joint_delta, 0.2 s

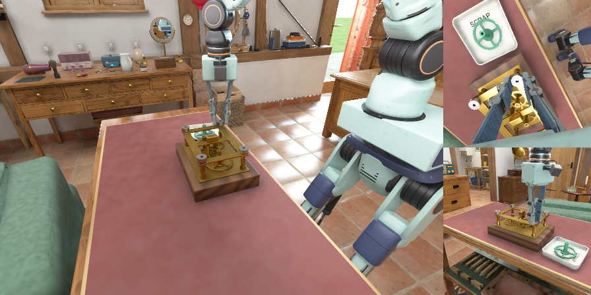R joints 8 31 -27 105 18 49 62, 447 -235 135, 0 0 -100, -96 28 0, 22. Torso joints 374. Base. Camera 673 398 428, -29 -81 -52, -94 35 -1

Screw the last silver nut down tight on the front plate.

R448514433504549507746492
